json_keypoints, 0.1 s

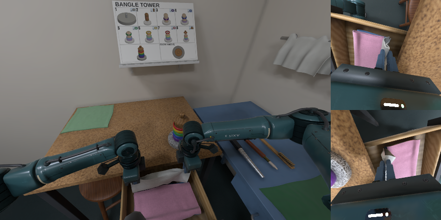R 374 -161 809, 0 0 -100, -100 -1 0, 5. L 376 45 806, -1 1 -100, 100 0 -1, 8. Base. Head -12 35. Camera 116 -18 1304, 80 -17 -57, -21 -98 0
{"right": {"points": [373.9, -161.5, 929.2, 386.8, -160.9, 809.2, 361.6, -161.0, 809.2]}, "left": {"points": [377.1, 44.5, 926.2, 390.6, 45.1, 806.1, 362.3, 45.1, 806.2]}, "base": [0.0, 0.0, 0.000], "head": [-0.208, 0.609]}

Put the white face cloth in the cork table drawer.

{"right": {"points": [360.1, -161.9, 923.8, 372.2, -161.2, 803.8, 348.2, -161.4, 803.8]}, "left": {"points": [362.6, 44.6, 921.5, 376.1, 45.2, 801.4, 348.0, 45.2, 801.6]}, "base": [0.0, 0.1, 0.000], "head": [-0.208, 0.611]}
